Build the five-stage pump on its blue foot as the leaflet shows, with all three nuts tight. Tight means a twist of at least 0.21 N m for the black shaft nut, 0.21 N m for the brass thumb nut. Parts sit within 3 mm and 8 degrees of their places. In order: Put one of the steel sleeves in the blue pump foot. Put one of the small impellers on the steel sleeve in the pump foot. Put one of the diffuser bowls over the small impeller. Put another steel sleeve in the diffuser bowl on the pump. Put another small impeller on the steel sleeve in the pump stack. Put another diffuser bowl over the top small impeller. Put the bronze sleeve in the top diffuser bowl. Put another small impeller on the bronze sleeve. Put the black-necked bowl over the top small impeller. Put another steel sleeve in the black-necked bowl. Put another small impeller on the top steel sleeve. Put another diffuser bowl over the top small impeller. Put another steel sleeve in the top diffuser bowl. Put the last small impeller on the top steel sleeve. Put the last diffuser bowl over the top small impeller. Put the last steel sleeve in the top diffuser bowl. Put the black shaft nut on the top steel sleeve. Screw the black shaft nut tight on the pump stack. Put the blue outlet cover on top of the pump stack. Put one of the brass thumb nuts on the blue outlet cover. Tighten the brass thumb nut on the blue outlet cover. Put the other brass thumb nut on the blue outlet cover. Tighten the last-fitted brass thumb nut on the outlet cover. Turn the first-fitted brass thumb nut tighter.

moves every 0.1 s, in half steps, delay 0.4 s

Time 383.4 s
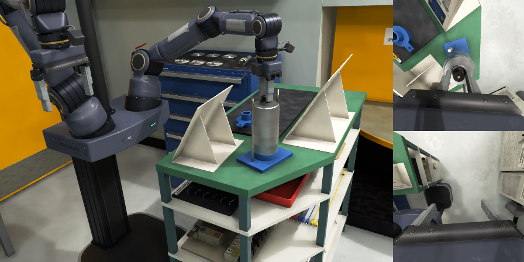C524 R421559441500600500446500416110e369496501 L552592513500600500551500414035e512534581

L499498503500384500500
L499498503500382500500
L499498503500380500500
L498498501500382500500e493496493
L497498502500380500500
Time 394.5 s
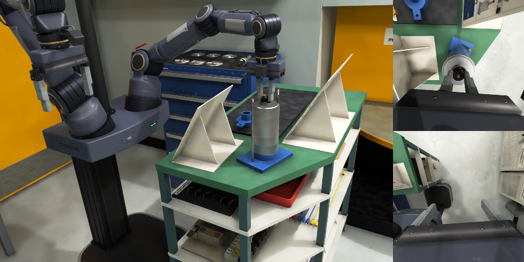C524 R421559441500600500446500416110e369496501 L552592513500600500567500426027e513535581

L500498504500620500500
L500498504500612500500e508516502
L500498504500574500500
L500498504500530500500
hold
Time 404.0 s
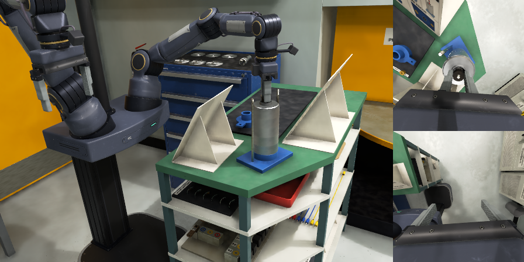C524 R421559441500600500446500416110e369496501 L552592513500600500504500400027e514537582

L499498503
hold
L498494501
L498472501
L498448508500502500532
L494438536500508500500
L492452571500516500500
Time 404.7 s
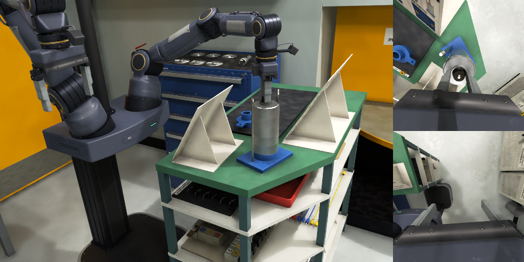C524 R421559441500600500446500416110e369496501 L552592513500600500504500400037e514537582

L492476601500522500500
L490500612500526500500
L489524615500528500500
L489542608499526503500e493488603
L489558601499526503500e493498591
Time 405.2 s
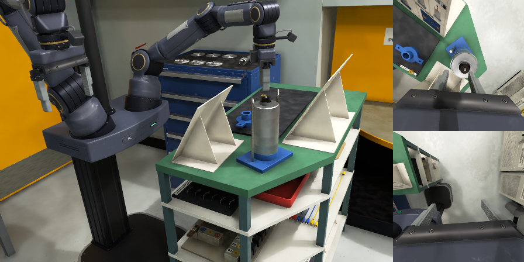C524 R421559441500600500446500416110e369496501 L551581525501600500494500400069e512529593

L491566592500524500500e490502579
L490570591500524500500
L492572590501524502500
L491574588501526502500
L490574586500526500500
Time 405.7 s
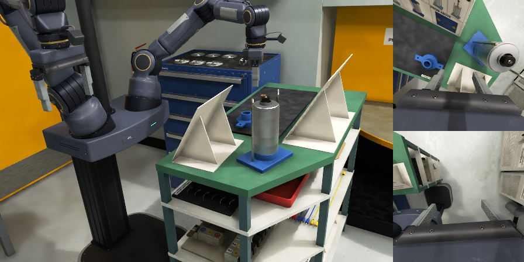C524 R421559442500600500446500416110e370496501 L549591550500600500472500404069e509525619

L491574583500522500500
L491574581500518500500
L492566566500510500500
L493556554500504500500
L496536531
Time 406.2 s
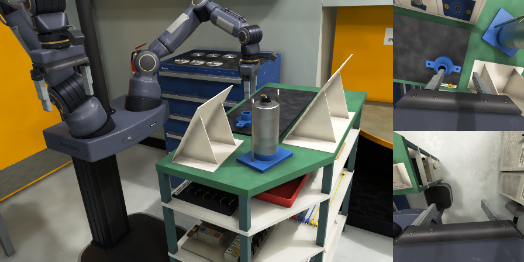C524 R421559442500600500446500416110e370496500 L547611573500600500452500412069e505527635

L497520518
L498506508
L498502504
hold
hold
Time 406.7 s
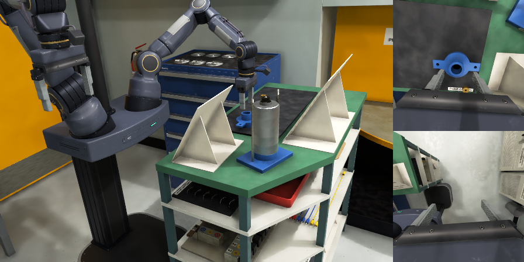C524 R421559442500600500446500416110e370496500 L546625586500600500446500416069e504530642

hold
hold
L499498498
hold
L497498499
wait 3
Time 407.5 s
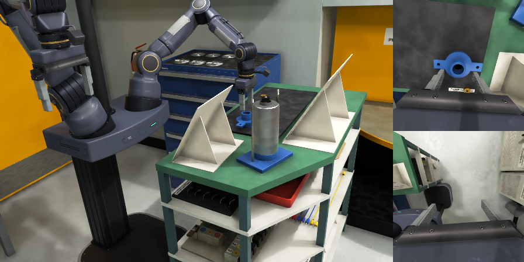C524 R421559442500600500446500416110e370496500 L546626587500600500446500416069e504530642

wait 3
L499522503e510518505
L499544503
L498556504
L499546503
L498528501
hold
hold
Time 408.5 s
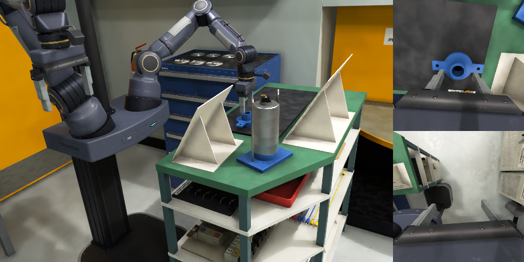C524 R421559442500600500446500416110e370496500 L546632587499600500446500416069e507534642

L497498502500500500460
L498498501500500500460
L498498501500500500460
L498498501499500498460
L498498501499500498460
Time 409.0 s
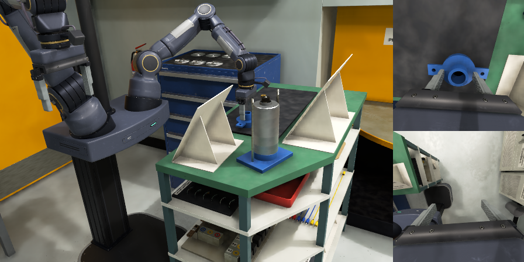C524 R421559442500600500446500416110e370496501 L546637587499600500446500416069e509536642

L498498501500500500490
L498498501500500500490
L498498501500500500490
hold
hold
hold
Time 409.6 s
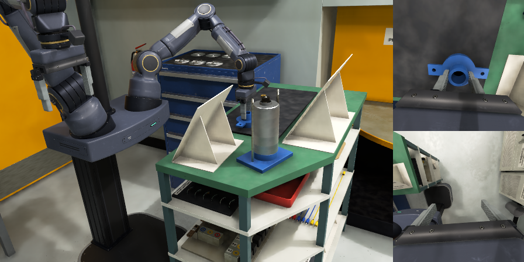C524 R421559442500600500446500416110e370496500 L546637587500600500446500416046e509536642

hold
L498474501
L499446498502498499500
L501418490499494498500
L499402484499486498500
L501404476500468500500e477460486
L502414468500448500500
L503424463500438500500
L503424458502434499500
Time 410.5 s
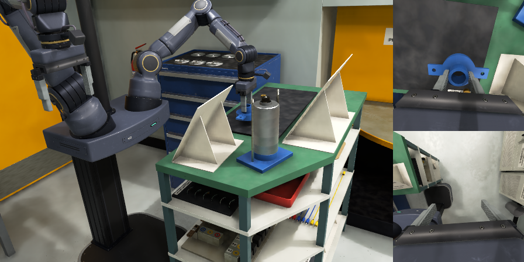C524 R421559442500600500446500416110e369496501 L546621585500600500453500412046e504529641

L503422456502434499500
L504424457499436498500
L504424457499436498500
L503424456500436500500
L501426457500436500500
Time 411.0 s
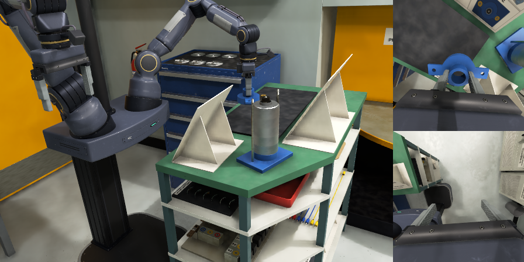C524 R421559442500600500446500416110e369496501 L547604576500600501501501400046e500520634

L503430456500436500500
L504434453502436499500
L503444448500438500500e512502459
L505450443499434498500
L505460440499434498500
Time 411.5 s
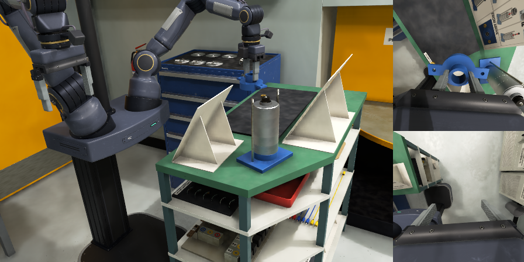C524 R421559442500600500446500416110e369496501 L548585564500600500557500417046e499515624

L504472434500436500500
L505480429500436500500
L508488425500436500500
L507494420499434498500
L506500419499434498500
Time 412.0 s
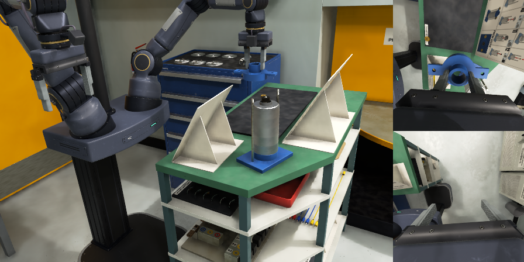C524 R421559442500600500446500416110e369496501 L550575549499600500592501462046e502516611

L506502419500434500500
L507502420500438500500
L506502419499438498500
L505500429499442498500
L504498441500450500500
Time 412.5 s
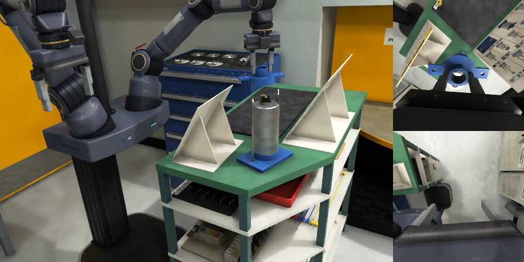C524 R421559441500600500446500416110e369496501 L552575529499600500598501519046e506522592

L502498461500468500500
L501498478500482500500
L501496494499492498500
hold
hold
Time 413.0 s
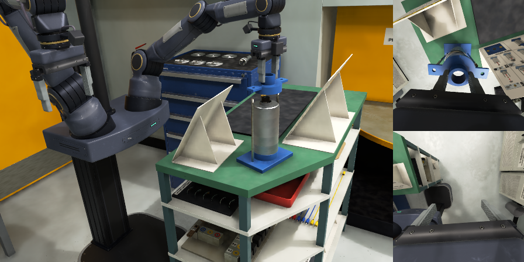C524 R421559441500600500446500416110e369496501 L554576510499600500579500562046e505531571

hold
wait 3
L497494507
hold
hold
hold
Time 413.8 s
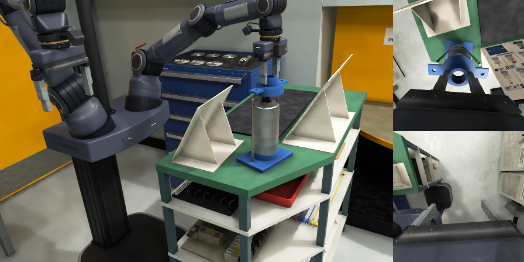C524 R421559441500600500446500416110e369496501 L554576510500600500577500564046e505532569

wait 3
L491506512
L484518519
L486524518
L490524511e512500519
L496526505
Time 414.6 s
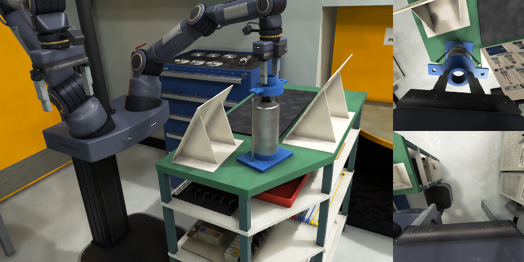C524 R421559441500600500446500416110e369496501 L554577511500600500577500564046e505531571

L498526501
L498524501
L497524502500502500516
L498514504
L498502504
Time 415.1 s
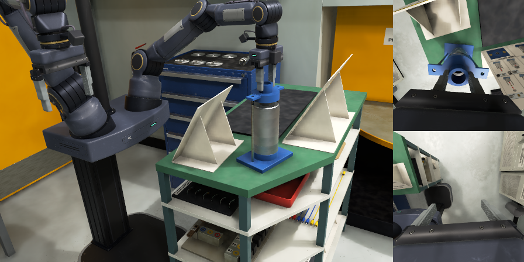C524 R421559441500600500446500416110e369496501 L552584513500600500577500564046e507529577

hold
hold
hold
hold
hold
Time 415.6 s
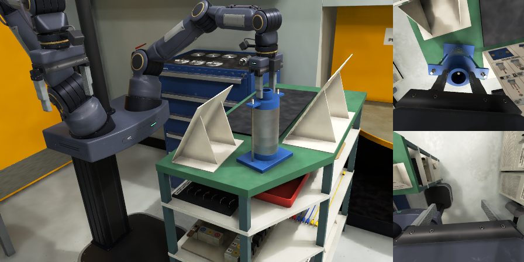C524 R421559441500600500446500416110e369496501 L552588513500600500578500563062e508530578

L499472503
L500448507500500500486
L503442536500504500500
L509456572500510500500
L517478600500512500500
L517496612500514500500
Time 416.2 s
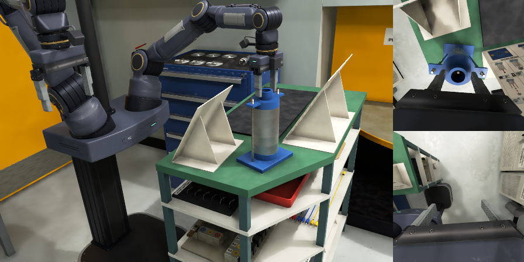C524 R421559441500600500446500416110e369496501 L552583513500600500578500563062e507529577

L516512610500516500500
L516518610500516500500
L516526610500514500500e496488580
L516532610500514500500
L517536607500514500500
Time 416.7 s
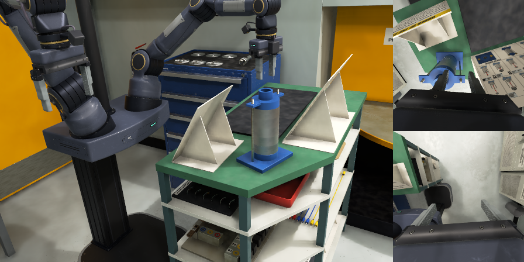C524 R421559442500600500446500416110e369496501 L556579537500600500584500554048e506520597

L517538607500514500500
L517538607500514500500
L516536605500514500500
L515536604500514500500
L515536604500514500500
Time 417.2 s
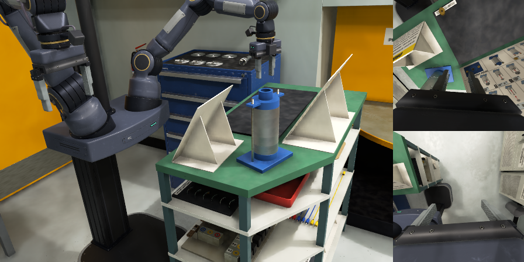C524 R421559442500600500446500416110e369496501 L561588564500600500590500543048e503517616

L516538605500514500500
L517538607502514499500e496514547
L517536603502514499500
L516538605500516500500
L515538604500516500500
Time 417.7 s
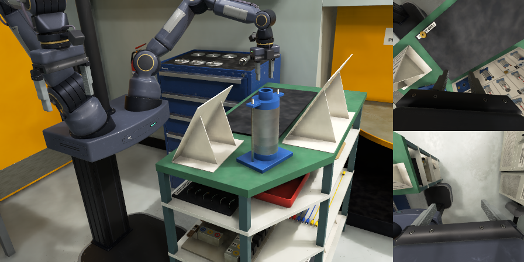C524 R421559442500600500446500416110e370496500 L566598592500600499595500531048e500518629

L516538605500514500500
L515538604500514500500
L516538605500514500500
L516538605502514499500
L517536603502514499500
